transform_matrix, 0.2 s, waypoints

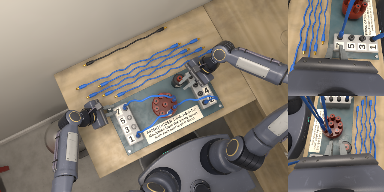R 410 -130 133, -11 62 -78, 98 17 0, 19. L 455 193 82, -2 -65 -76, -100 2 0, 19. Base. Camera 296 116 1138, 14 -7 -99, -44 -90 0
right matrix: -0.133 0.985 -0.111 0.410 0.764 0.173 0.622 -0.130 0.631 -0.002 -0.775 0.133; gripper: 0.019
left matrix: -0.015 -1.000 -0.016 0.455 -0.762 0.022 -0.647 0.193 0.647 0.002 -0.763 0.082; gripper: 0.019
base: 0.000 0.000 0.000

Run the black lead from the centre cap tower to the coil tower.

right matrix: -0.142 0.986 -0.084 0.432 0.856 0.164 0.491 -0.147 0.498 -0.002 -0.867 0.138
left matrix: -0.019 -1.000 -0.011 0.478 -0.852 0.021 -0.524 0.198 0.524 0.000 -0.852 0.078
